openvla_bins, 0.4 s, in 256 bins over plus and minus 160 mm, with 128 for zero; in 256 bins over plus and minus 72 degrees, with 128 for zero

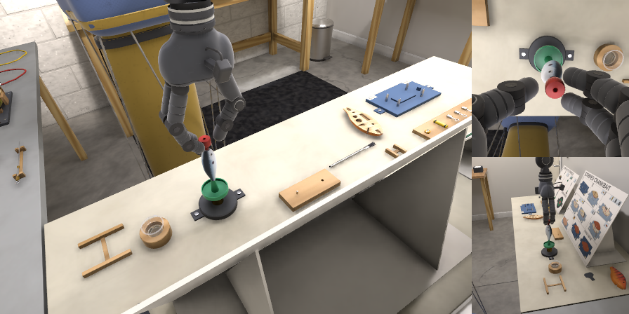R -51 -38 495, 4 77 64, -88 33 -35, 24, tips 0 -24 176, 15 22 177, -15 23 178. Base. Camera 484, -10 -74 -66

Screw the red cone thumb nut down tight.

127 127 129 121 76 82 42 128 128 128 128 128 128 128 128 128 128 128 128
